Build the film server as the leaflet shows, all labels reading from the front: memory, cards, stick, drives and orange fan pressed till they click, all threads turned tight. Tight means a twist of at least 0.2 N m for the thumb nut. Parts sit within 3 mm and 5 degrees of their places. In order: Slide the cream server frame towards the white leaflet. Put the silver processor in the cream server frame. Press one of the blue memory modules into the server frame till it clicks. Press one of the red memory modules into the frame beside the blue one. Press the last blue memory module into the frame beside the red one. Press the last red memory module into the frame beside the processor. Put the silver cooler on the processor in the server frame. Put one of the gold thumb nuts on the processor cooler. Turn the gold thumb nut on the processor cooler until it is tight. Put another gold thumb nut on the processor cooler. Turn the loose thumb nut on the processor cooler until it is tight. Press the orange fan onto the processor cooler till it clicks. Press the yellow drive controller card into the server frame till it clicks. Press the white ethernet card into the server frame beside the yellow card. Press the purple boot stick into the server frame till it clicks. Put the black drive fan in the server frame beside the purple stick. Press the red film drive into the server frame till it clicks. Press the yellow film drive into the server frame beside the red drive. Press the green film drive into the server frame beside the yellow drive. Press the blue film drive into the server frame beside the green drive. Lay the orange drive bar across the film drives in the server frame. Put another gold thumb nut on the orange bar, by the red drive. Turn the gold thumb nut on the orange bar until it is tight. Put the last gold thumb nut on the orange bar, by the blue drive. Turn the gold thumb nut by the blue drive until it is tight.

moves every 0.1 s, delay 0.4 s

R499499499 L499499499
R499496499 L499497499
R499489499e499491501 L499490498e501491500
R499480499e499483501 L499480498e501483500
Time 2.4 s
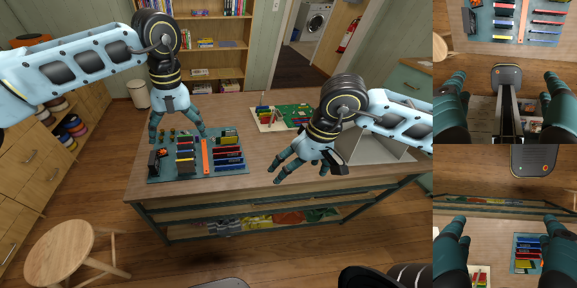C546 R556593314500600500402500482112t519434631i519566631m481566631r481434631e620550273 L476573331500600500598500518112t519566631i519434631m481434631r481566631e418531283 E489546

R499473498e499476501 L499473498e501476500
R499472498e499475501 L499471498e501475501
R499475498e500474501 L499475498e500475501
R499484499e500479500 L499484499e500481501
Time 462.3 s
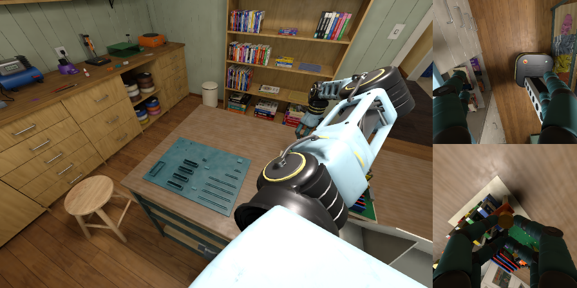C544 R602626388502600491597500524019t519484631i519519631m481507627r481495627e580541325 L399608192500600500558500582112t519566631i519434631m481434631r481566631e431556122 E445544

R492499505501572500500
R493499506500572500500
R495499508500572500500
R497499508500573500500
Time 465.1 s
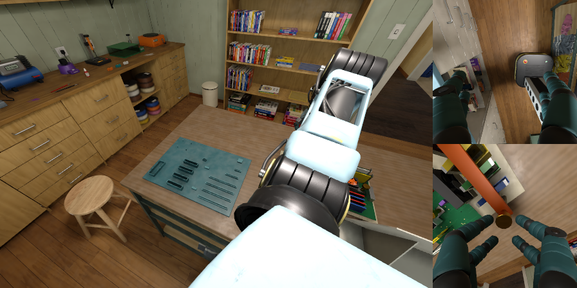C544 R605626395508600504454500589031t519476631i519523631m481521630r481480630e569534334 L399608192500600500558500582112t519566631i519434631m481434631r481566631e431556122 E445544

R490500503500427500500
R490500501500426500500
R489499499500427500500
R490499496500427500500
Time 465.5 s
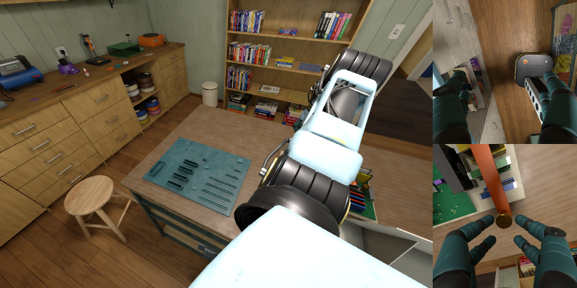C544 R603626396505600507416500554030t519477631i519523631m481523631r481478631e571535332 L399608192500600500558500582112t519566631i519434631m481434631r481566631e431556122 E445544

R490499494500427500500
R492499492500426500500
R493499490500426500500e510506495
R495499489500426501500e510507493
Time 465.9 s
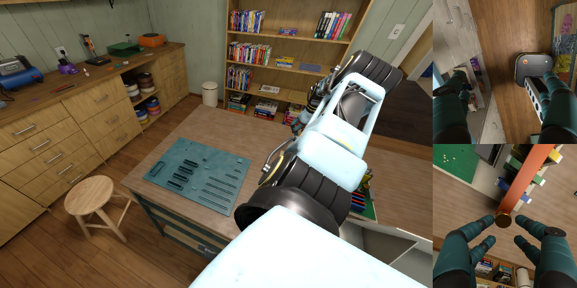C544 R600626397498600508404500473030t519477631i519523631m481523631r481477631e574536330 L399608192500600500558500582112t519566631i519434631m481434631r481566631e431556122 E445544

R498500488499426500500
R500500488499426500500
R502499489500427500500
R504499490500427501500
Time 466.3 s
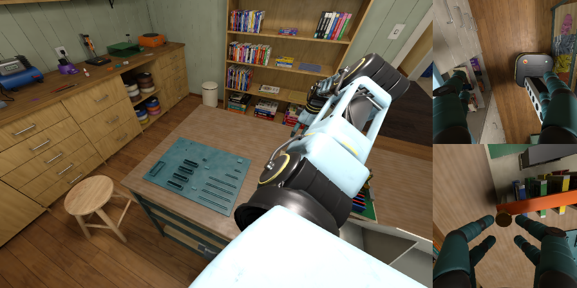C544 R597626395493600503457500409030t519477631i519523631m481523631r481477631e578538328 L399608192500600500558500582112t519566631i519434631m481434631r481566631e431556122 E445544

R506499491500427501500
R508499492500426500500
R509499493500426500500
R510499495499426500500
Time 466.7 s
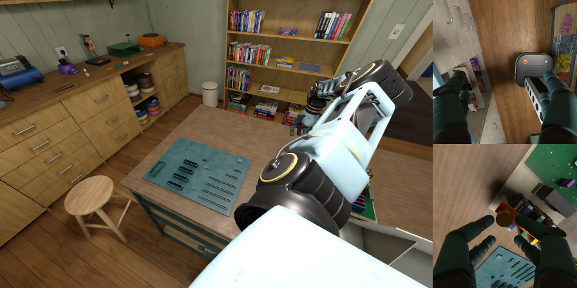C544 R597626391493600496540500408030t519477631i519523631m481523631r481477631e579540326 L399608192500600500558500582112t519566631i519434631m481434631r481566631e431556122 E445544

R511499498499427500500
R511500501499427500500
R510500503500427501500
R509500504500430501500t500505500i500495500m500495500r500505500
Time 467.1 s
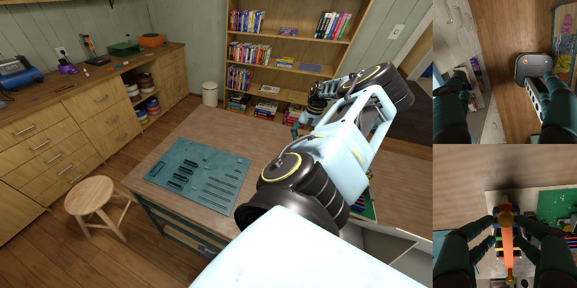C544 R599626388498600492596500471030t519477631i519523631m481523631r481477631e580540326 L399608192500600500558500582112t519566631i519434631m481434631r481566631e431556122 E445544

R506499503500451500500
Rt500505500i500495500m500495500r500505500
R500499500500493500500t500505500i500501500m500495500r500505500
R499499499500504500500t500501500i500498500m500499500r500501500
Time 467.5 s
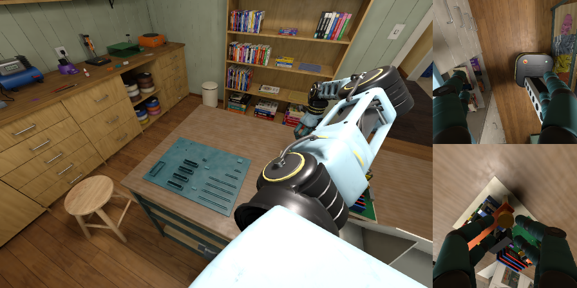C544 R603626389504600492585500552030t519477631i519523631m481523631r481477631e581542325 L399608192500600500558500582112t519566631i519434631m481434631r481566631e431556122 E445544

R496499497500525500500t500505498i500490497m500493497r500507497e500501500
R494499495500547500500t500509496i500482494m500486494r500513495
R491499495500563500500t500512494i500478491m500483492r500517492
R490499495500570500500t500511495r500512494
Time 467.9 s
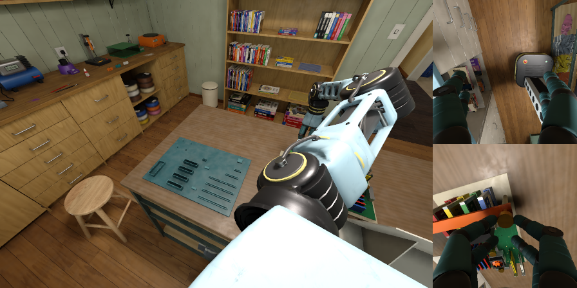C544 R604626390507600494565500576023t519482632i519521631m481516631r481483631e581542325 L399608192500600500558500582112t519566631i519434631m481434631r481566631e431556122 E445544

R489499497500572499500t500512495i500478491r500508496
R489499499501572499500t500512496m500492497r500508497
R489499501501572499500
R490499503501572500500
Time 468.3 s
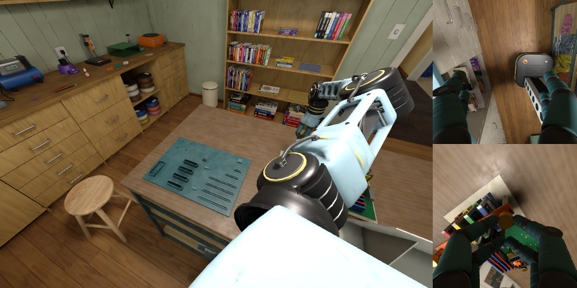C544 R602626388503600491594500534019t519484630i519519631m481506627r481494627e580542325 L399608192500600500558500582112t519566631i519434631m481434631r481566631e431556122 E445544

R491499505500573500500e497498501
R492499506500573500500e498499501
R494499507500573500500
R495499508501572500500
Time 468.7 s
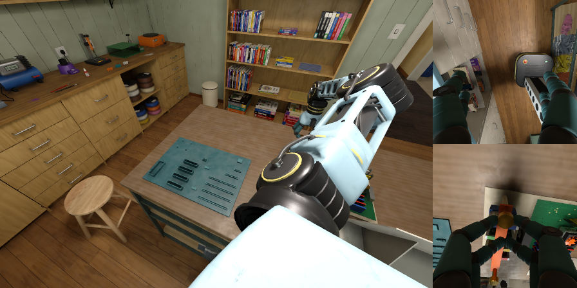C544 R599626389497600492588499453019t519484630i519519631m481505627r481494627e579540326 L399608192500600500558500582112t519566631i519434631m481434631r481566631e431556122 E445544

R497499509501572500500
R499499509501572500500
R502499508500573500500
R504499508500573500500
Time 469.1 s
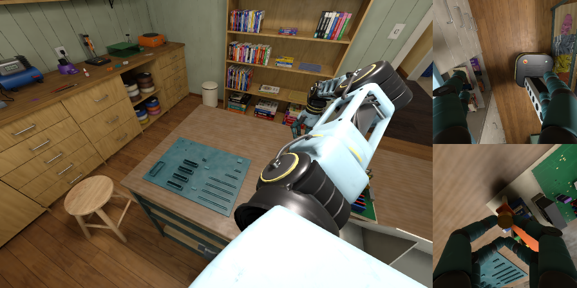C544 R597626392493600497523499403019t519483630i519518631m481505627r481494627e578539327 L398608191500600500558500582112t519566631i519434631m481434631r481566631e431556122 E445544

R506499506500573500500
R507499505501572500500
R508499503501572499500
R509499501501572499500
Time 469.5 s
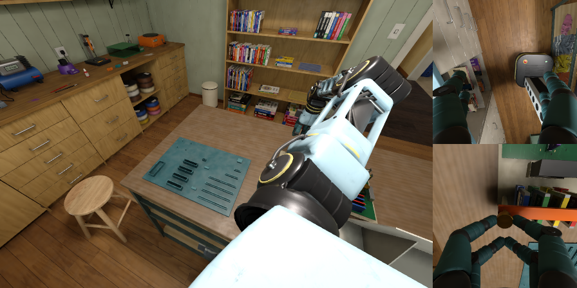C544 R597626395494600504443500418019t519483631i519517631m481505627r481494627e576537328 L398608191500600500558500582112t519566631i519434631m481434631r481566631e431556122 E445544

R509499499500573499500t500514495i500481492
R509499497501573500500e492497506
R508499495501573500500e492497505
R507498493501569500500t500511496i500485494m500494497r500506497
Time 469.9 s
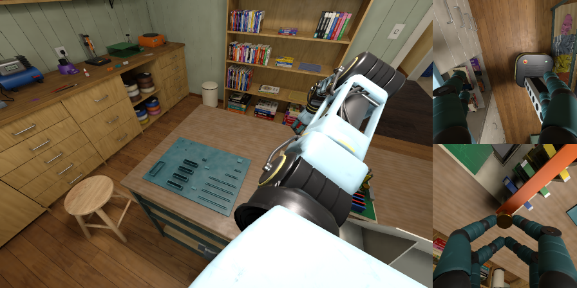C544 R600626397499600508401500487019t519482631i519517631m481505627r481494627e573536331 L398608192500600500558500582112t519566631i519434631m481434631r481566631e431556122 E445544

R505499494500552500500t500504499i500495498m500498499r500502499
R502499496500532500500t500499500i500501500m500501500r500499500
R500499498500515500500t500497500i500503500m500503500r500497500
Rt500495500i500505500m500505500r500495500
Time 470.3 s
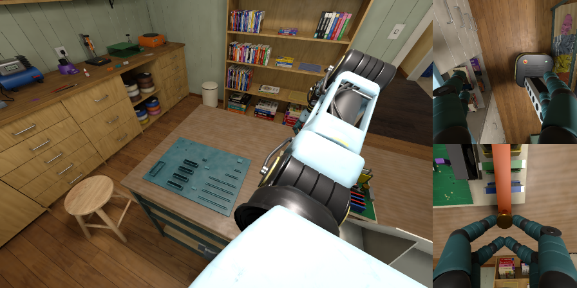C544 R604626396506600506424500565019t519482631i519517631m481505627r481494627e570535333 L399608192500600500558500582112t519566631i519434631m481434631r481566631e431556122 E445544

Rt500495500i500505500m500511502r500489502
R501499499t500496500i500502500m500512503r500489503
Rt501500500m500510503r500490503
Rt500501500m500507502
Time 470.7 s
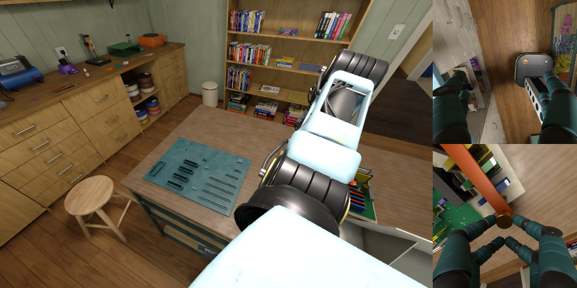C544 R605626395507600503454501589025t518479631i519520631m481508627r481491628e569535334 L399608192500600500558500582112t519566631i519434631m481434631r481566631e431556122 E445544

R499499500500487500500r500496501
R496499503500465500500
R494499505500444500500m500502500
R492499505500432500500
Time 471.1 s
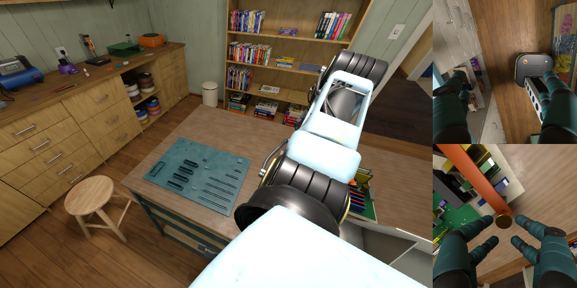C544 R605626395507600503454501589031t519476631i519523631m481519630r481480630e569535334 L399608192500600500558500582112t519566631i519434631m481434631r481566631e431556122 E445544

R491500504500428500500
R490500502500427500500
R489499500500427501500
R489499497500426501500
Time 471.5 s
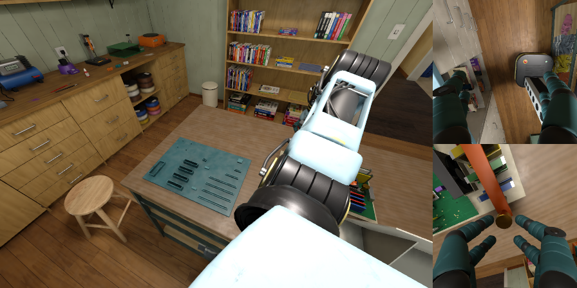C544 R604626396505600506422501563031t519476631i519523631m481522631r481478631e571535332 L399608192500600500558500582112t519566631i519434631m481434631r481566631e431556122 E445544

R490499495500426501500
R491499493500426500500
R492499491500427500500
R494499490500427500500
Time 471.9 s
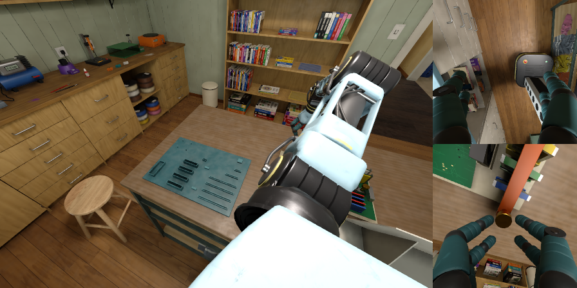C544 R600626397499600507401500484031t519476631i519523631m481523631r481477631e574537330 L399608192500600500558500582112t519566631i519434631m481434631r481566631e431556122 E445544

R496500489500426501500e509508494
R499500488500426501500
R501499488500426501500
R504499489500427500500
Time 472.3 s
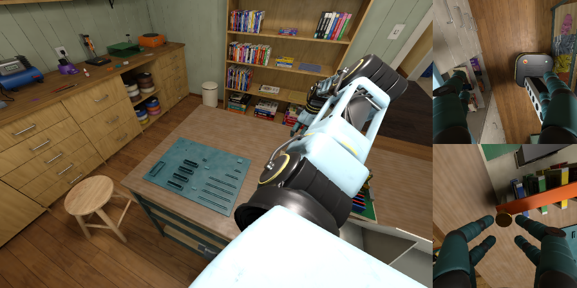C544 R597626395493600504448500415031t519476631i519523631m481523631r481477631e577538328 L399608192500600500558500582112t519566631i519434631m481434631r481566631e431556122 E445544

R505499490500427500500
R507499491500427500500
R508499493500426500500
R510499495499426500500
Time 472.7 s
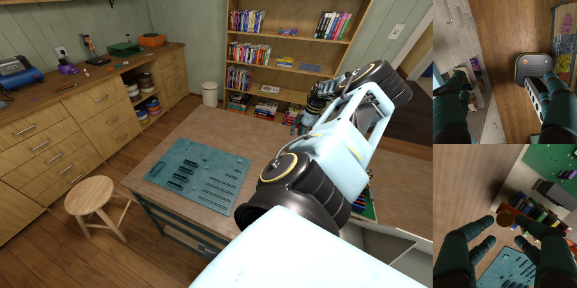C544 R596626391492600497530500405031t519476631i519523631m481523631r481477631e579540326 L399608192500600500558500582112t519566631i519434631m481434631r481566631e431556122 E445544

R511499497499426500500
R511500499499427500500
R510500501500427501500
R509500504500426501500
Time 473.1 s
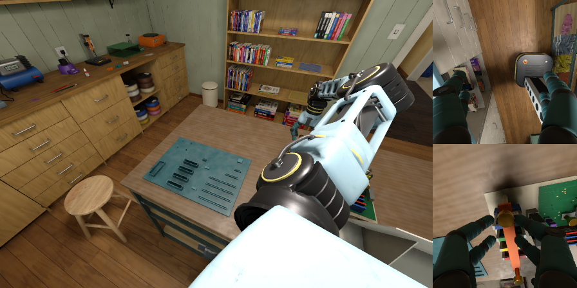C544 R599626389497600492592500460031t519476631i519523631m481523631r481477631e580541326 L399608192500600500558500582112t519566631i519434631m481434631r481566631e431556122 E445544

R507499504500439500500t500505500i500495500m500491500r500505500
R505499502500463500500
R502499500500485500500t500505500i500495500m500496500r500505500
R500499499500498500500t500505500i500500499m500496500r500505500
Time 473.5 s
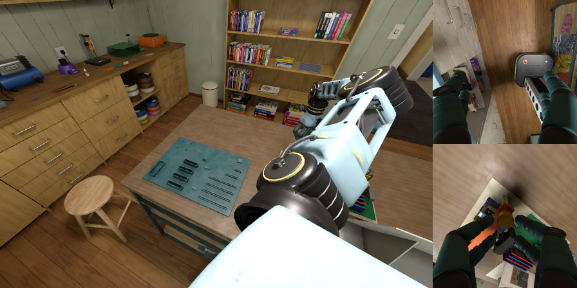C544 R603626389504600492590500543031t519476631i519523631m481523631r481477631e581542325 L399608192500600500558500582112t519566631i519434631m481434631r481566631e431556122 E445544

R498499498500514500500t500501500i500498499m500499500r500501500
R495499496500537500500t500504498i500490497m500492497r500507497e500501500
R493499495500556500500t500509496i500482494m500486494r500513494
R491499495500567499500t500512495i500479492m500483492r500517492
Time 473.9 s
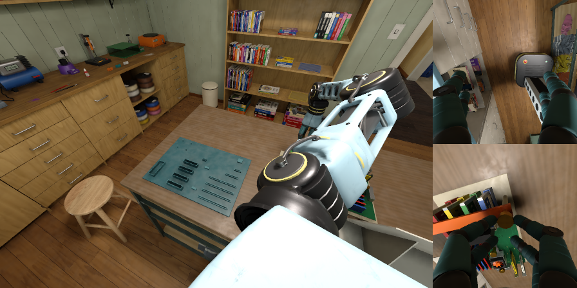C544 R604626390507600494565500576023t519481631i519520631m481516631r481482631e581542325 L399608192500600500558500582112t519566631i519434631m481434631r481566631e431556122 E445544

R490499496500571499500m500488495r500512495
R489499497500572499500t500512496i500479492r500509497
R489499499501573500500
R489499502501573500500m500492496
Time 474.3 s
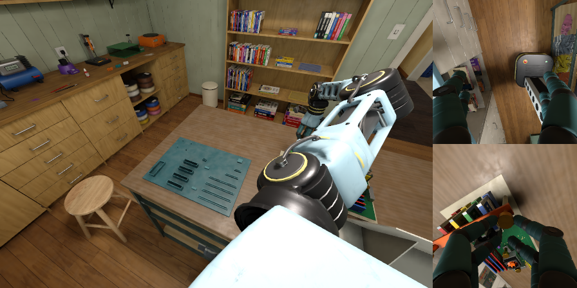C544 R603626389504600492590500543020t518483630i519519631m481507627r481492627e581542325 L399608192500600500558500582112t519566631i519434631m481434631r481566631e431556122 E445544

R490499504501573500500
R491499505500572500500
R492499507500572500500
R494499508500572500500
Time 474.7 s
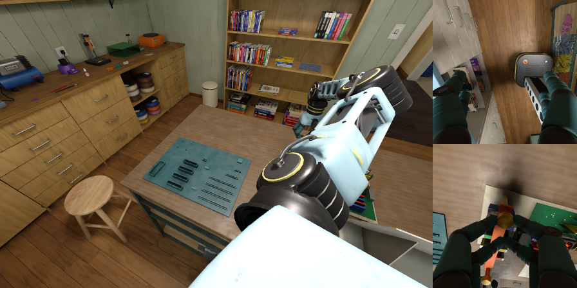C544 R599626389498600492592499462019t519483630i519519631m481505627r481494627e580541326 L399608191500600500558500582112t519566631i519434631m481434631r481566631e431556122 E445544

R496499509500572500500
R498499509501573500500e498498502
R500499509501573500500
R502499508501573500500
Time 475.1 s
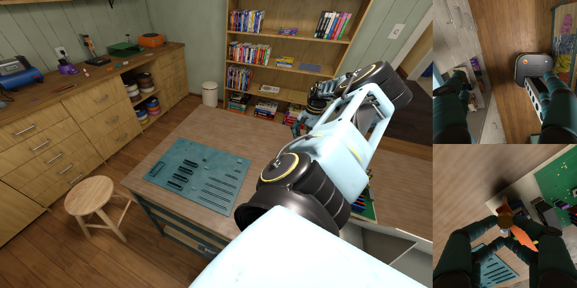C544 R597626391493600497533499406019t519483631i519518631m481505627r481494628e578539327 L398608191500600500558500582112t519566631i519434631m481434631r481566631e431556122 E445544

R504499507501572500500
R506499506500572500500
R507499505500573500500
R508499503501573500500
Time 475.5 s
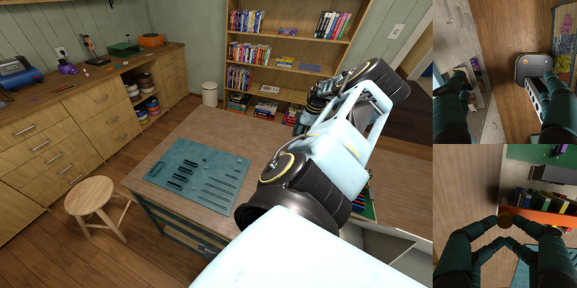C544 R597626395493600503452500412019t519483631i519518631m481505627r481494628e577538328 L398608192500600500558500582112t519566631i519434631m481434631r481566631e431556122 E445544

R509499501501573499500
R509499498501573499500
R509499496501573500500
R508499494501572500500
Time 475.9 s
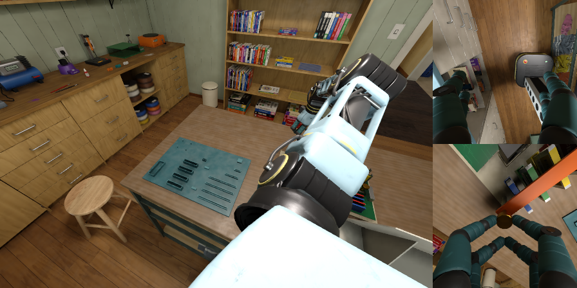C544 R600626397498600507403500477019t519482631i519517631m481505627r481494628e574537330 L399608192500600500558500582112t519566631i519434631m481434631r481566631e431556122 E445544

R506499494501561500500t500507498i500490497m500496498r500504498
R504499495500542500500t501500500i500501500m500499500r500499500
R502499497500523500500t500498500i500502500m500502500r500498500
Rt500496500i500504500m500504500r500496500
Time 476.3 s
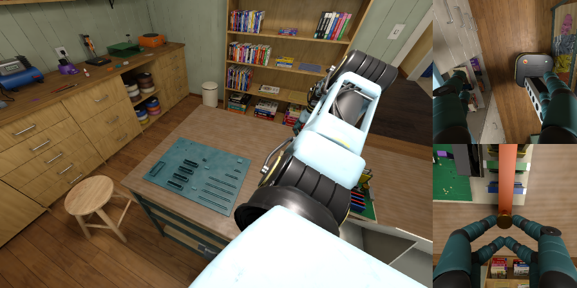C544 R603626396505600506418501558019t518482631i519517631m481505627r481494628e570535333 L399608192500600500558500582112t519566631i519434631m481434631r481566631e431556122 E445544

Rt500495499i500505499m500511501r500491501
Rt500495500i500504500m500512503r500489503
Rt500499500i500502500m500511503r500490503
R500499499m500508502r500493502
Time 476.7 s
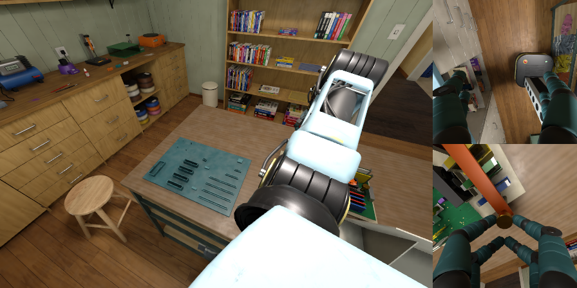C544 R605626395508600503454500589023t519480631i519519631m481507628r481492628e569535334 L399608192500600500558500582112t519566631i519434631m481434631r481566631e431556122 E445544

R499499500500496500500t499500500m500504501
R497499501500477500500t500502500i500499500m500502501
R495499503500456500500
R493498504500439500500
